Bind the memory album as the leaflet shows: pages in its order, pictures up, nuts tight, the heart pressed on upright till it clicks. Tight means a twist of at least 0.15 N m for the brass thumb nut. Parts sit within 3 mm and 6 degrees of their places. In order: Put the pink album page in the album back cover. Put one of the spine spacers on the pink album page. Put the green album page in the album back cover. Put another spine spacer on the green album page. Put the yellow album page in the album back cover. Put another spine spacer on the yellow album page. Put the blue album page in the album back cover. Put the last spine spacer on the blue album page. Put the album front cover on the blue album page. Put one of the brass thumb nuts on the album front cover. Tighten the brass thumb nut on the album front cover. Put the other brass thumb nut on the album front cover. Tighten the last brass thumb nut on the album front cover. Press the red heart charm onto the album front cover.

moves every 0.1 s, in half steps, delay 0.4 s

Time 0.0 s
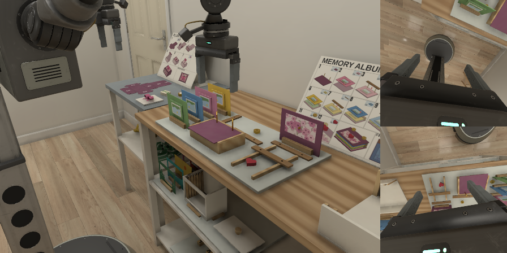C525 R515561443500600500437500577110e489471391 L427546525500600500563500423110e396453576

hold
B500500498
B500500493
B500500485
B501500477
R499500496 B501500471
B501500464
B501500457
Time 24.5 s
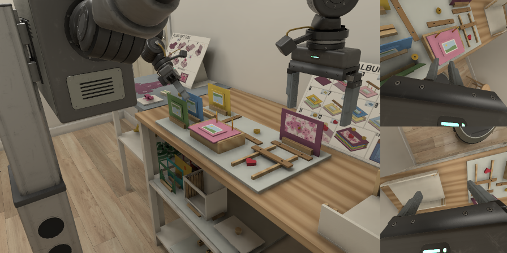C525 R559561387500600500446500584110e527471339 L492591511550579465484469406024e430519589

L473502554549560531500e576438433
L478510548548558528500e581448423
L485518533534542521500e566478438
L495524516521524514500e546500462
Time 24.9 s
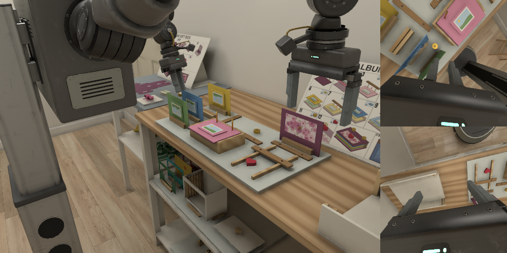C525 R559561387500600500446500584110e527470339 L486588524518597481447493415024e439499583

L497520508
hold
L500502500
hold
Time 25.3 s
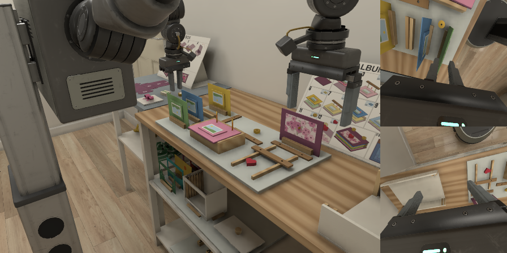C525 R559561387500600500446500584110e527471339 L482590534497600509419502441024e453490570

hold
hold
hold
R498500500
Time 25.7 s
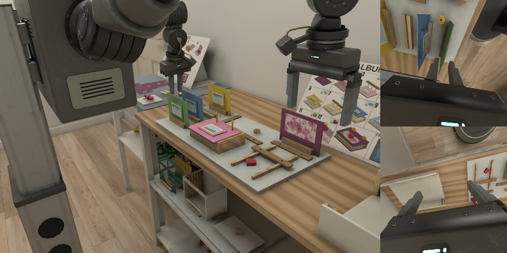C525 R559561388500600500446500584110e527471339 L481593535494599513416502445024e457491568

R498500496502502500500
R499500490
R497502486504502500500
R495504484506502501500e486510477
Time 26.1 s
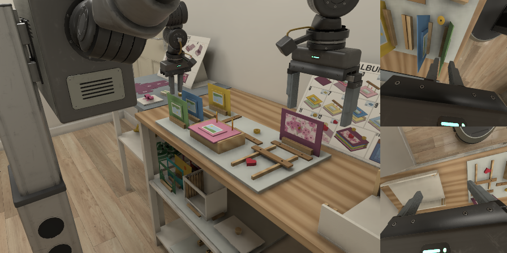C525 R559561387500600500446500584110e527471339 L481593535494599513416502445024e457491568

R493506483506504501500e482510472
R492508481506504501500e481516468
R490512481508504501500e479526462
R487514483510502501500e479530462
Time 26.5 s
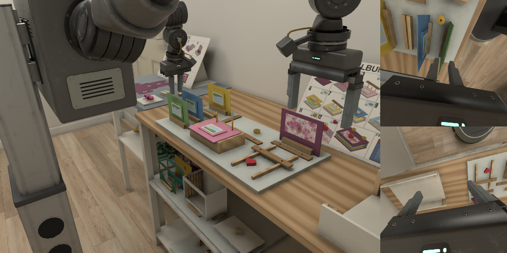C525 R558562386500600502447498585110e526472336 L481593535494599513416502445024e457491568

R487518485512502501500e479536462
R485522489514502503500e480544460
R482526496514500503500e483550462
R480530504516498503500e485554467
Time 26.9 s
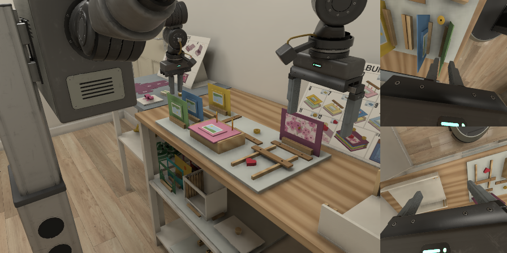C525 R557563382499600507449493586110e522476329 L481593535494599513416502445024e457491568

R479534514518496504500e489560469
R478534522518492504500e494564475
R477534532520490504500e498572480
R476534544520488504500e507578491
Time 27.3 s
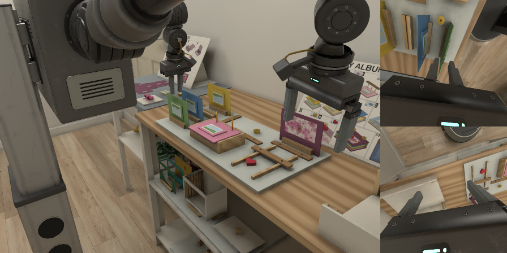C525 R554568379498599517450484585110e518485320 L481593535494599513416502445024e457491568

R475532556520484504500e514576495
R474530564520480504500e522572504
R475526574520476502500
R473522580518474502500e536568525 L500500502500502500500
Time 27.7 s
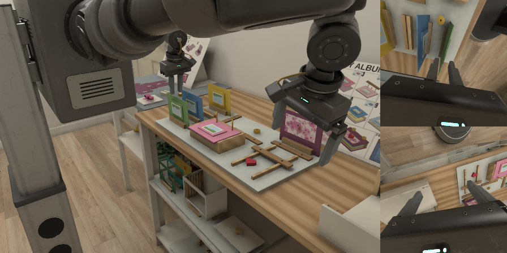C525 R549575384494595530447471580110e516499315 L481593535494599513416502445024e457491568

R470516586518470500500e543560534
R470510588516466497500e548550545 L498500500
R468504587514464495500e553540553 L498500500
R464500587513460493500e557526561
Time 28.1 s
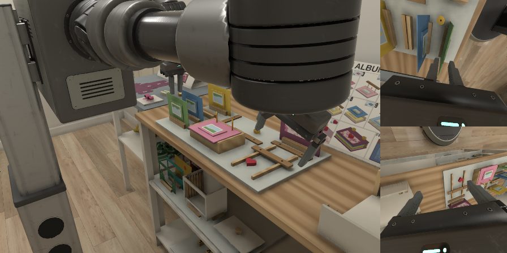C525 R543582397486589542437459566110e521515316 L481593535494599513416502445024e457491568

R462498583511458493500e558516567
R463494575507458491500e556506571
R466492567505458486500e555492575 L500500500
R469490559503458484500e551480577
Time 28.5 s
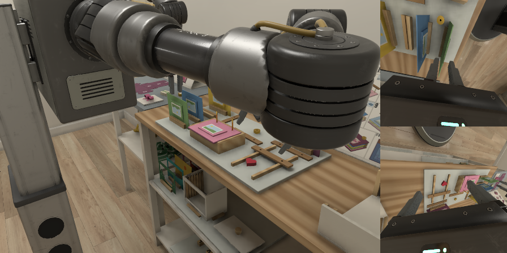C525 R537585416476584548423453543110e531527325 L481593535494599513416502446024e457491568

R471490550499460484500e547466577
R476490538498462482500e544456574
R483488529496462480500e538450572
R490488521494464479500e528444569
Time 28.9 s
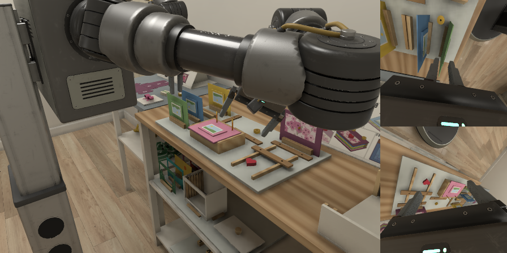C525 R529584432467584544410458514110e543528341 L481593535494599513416502446024e457491568

R495490514490468479500e524436566
R501490506490470479500e515432562
R506488501488472479500e509430557
R510488497488474479500e503432553
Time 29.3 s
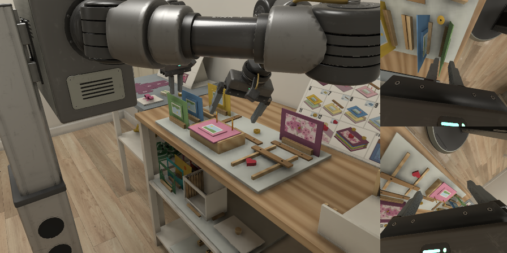C525 R524581441468589533405471487110e552519357 L481593535494599513416502446024e457491568

R515486493488478479500e498436548
R517486491488482481500e494434542
R517488489489484483500e491442535
R517486487489486483500e489448529
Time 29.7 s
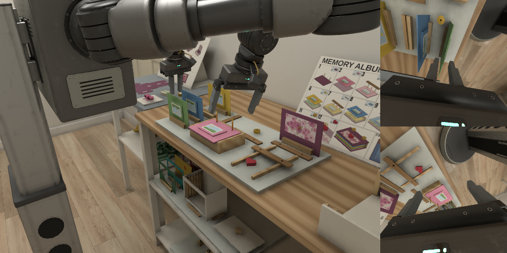C525 R524579443476595520407484466110e556505370 L481593535494599513416502446024e457491568

R517486487489488485500e490454525
R515488489491490487500e490460521
R513490491493492489500e490466519
R511492493495494491500e493476513
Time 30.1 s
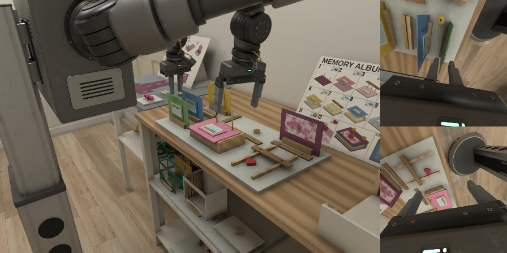C525 R528577441488599509411493454110e554492379 L481593535494599513416502446024e457491568

R509496495496496496500e495484508
R504498496498498498500
hold
hold
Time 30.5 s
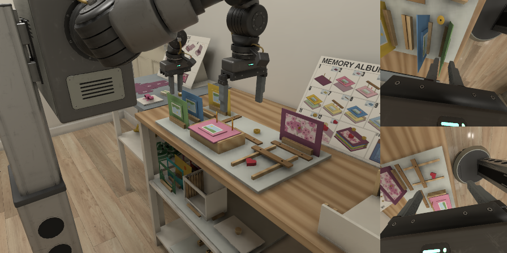C525 R531574439497600502415499448110e552483384 L481593535494599513416502446024e457491568

R502502502500500500460
R515518509500500500460
R530538519500500500460
R545560530500500500460
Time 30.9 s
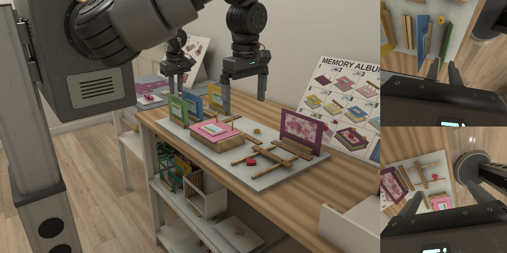C525 R532574438500600500416500446110e551481385 L481593535494599513416502446024e457491568

R559574539500500500460
R564584542500500498470
R561582540500500498500e512556545
R555578535e508550543
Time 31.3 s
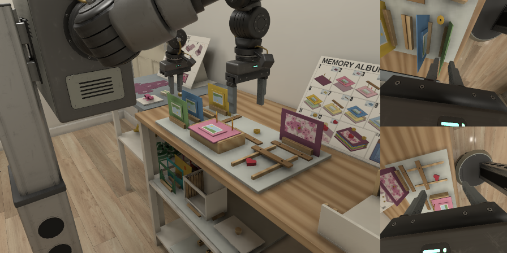C525 R535578440500600500416500446080e553484387 L481593535494599513416503446024e457491568

R547570532
R538562526
R528554519
R515544509
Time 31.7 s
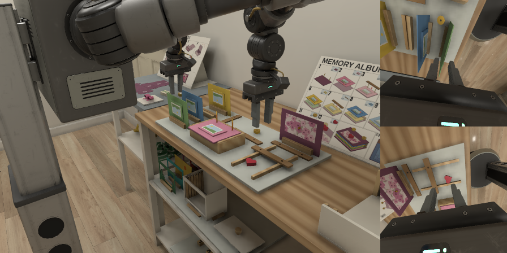C525 R548595448499600499416499446036e557497396 L481593535494599513416502446024e457491568

R504536502
R500520500
hold
hold
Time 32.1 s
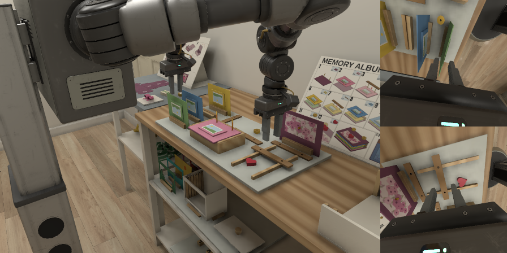C525 R556608454500600499416499446036e558507403 L481593535494599513416502446024e457491568

hold
R498516502
R498534504
R498542504500502500500
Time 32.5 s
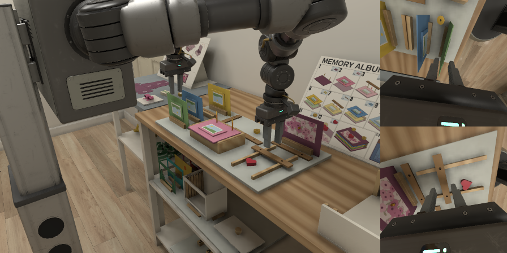C525 R557613454500600500416500446036e558510403 L481593535494599513416502446024e457491568

R500538504
R500528500
R500518498e501506506
R500510500
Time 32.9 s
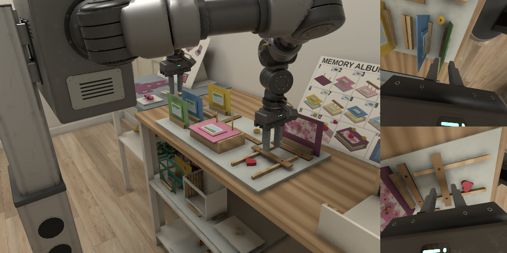C525 R557618455500600500416500446036e558513404 L481593535494599513416502446024e457491568

R500506502
hold
R500500500
R500498500500500500464
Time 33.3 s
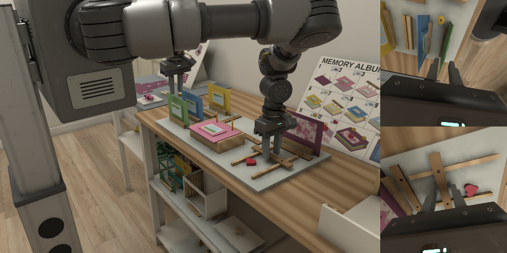C525 R557623455500600500415500447036e558517406 L481593535494599513416502446024e457491568

hold
hold
R498500500
hold
hold
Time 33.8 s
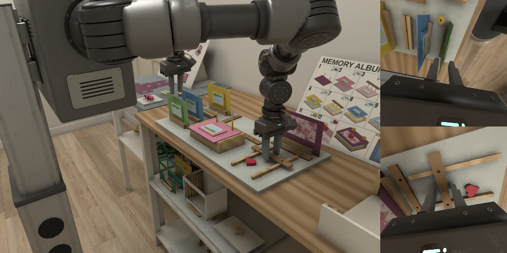C525 R557624455500600500415500447036e558517407 L481593535494599513416502446024e457491568

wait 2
R500484498
R500468500
R495452506
R487446515
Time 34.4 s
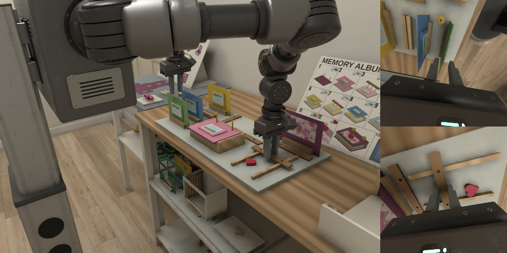C525 R557624455500600500415500447021e558517407 L481593535494599513416502446024e457491568

R475442536
R461444555
R449446572e482464567
R440448583e475464582
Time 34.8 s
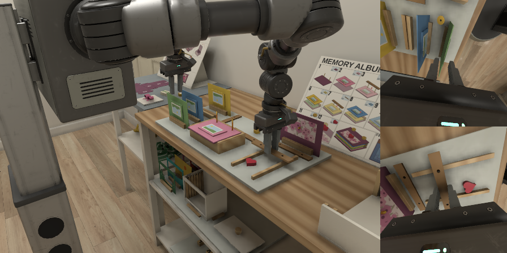C525 R556618455500600500415500447021e558513405 L481593535494599513416502446024e457491568

R431454592
R429460596
R434472590498500500500
R440484585
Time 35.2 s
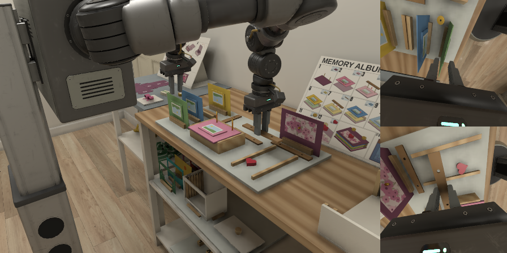C525 R549606466500600500415500447021e555506414 L481593535494599513416502446024e457491568

R449500572e459500573
R459514555
R475524534
R489530515
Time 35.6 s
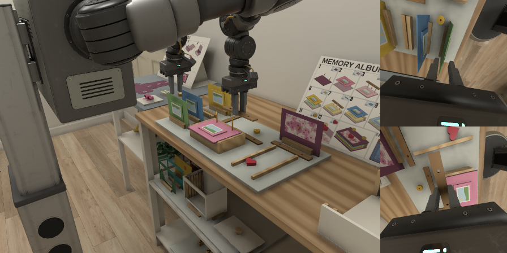C525 R534597486500600499415500447021e548501433 L481593535494599513416502446024e457491568

R500522504
hold
hold
hold
